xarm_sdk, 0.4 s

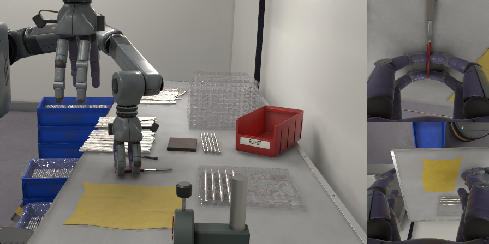R 490 -554 310, 0 0 -100, 0 100 0, 151, tips 22 -87 176, 22 87 176, -22 87 176, -22 -87 176. L 561 -233 -5, 0 0 -100, 24 -97 0, 4, tips 22 13 155, 22 -11 155, -22 -11 155, -22 12 155. Camera 710 -1650 521, 1 97 -25, 100 0 3
right.set_servo_cartesian([490.3, -554.4, 310.0, 180.0, 0.0, 180.0])
right.set_gripper_position(850)
right.move_thumb(22.1, -87.4, 176.0)
right.move_index(22.1, 87.2, 176.1)
right.move_middle(-22.1, 87.2, 176.1)
right.move_ring(-22.1, -87.2, 176.1)
left.set_servo_cartesian([560.5, -232.9, -4.8, -179.9, 0.0, 13.7])
left.set_gripper_position(25)
left.move_thumb(22.1, 13.0, 155.0)
left.move_index(22.1, -10.7, 155.0)
left.move_middle(-22.1, -11.3, 155.0)
left.move_ring(-22.1, 12.0, 155.0)

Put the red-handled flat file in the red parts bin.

right.set_servo_cartesian([490.7, -554.5, 309.8, 180.0, 0.0, 180.0])
left.set_servo_cartesian([559.8, -232.8, -1.6, -179.8, 0.0, 13.6])
left.set_gripper_position(3)
left.move_thumb(22.1, 9.8, 153.1)
left.move_index(22.1, -5.1, 152.0)
left.move_middle(-22.1, -5.1, 152.1)
left.move_ring(-22.1, 5.8, 152.1)
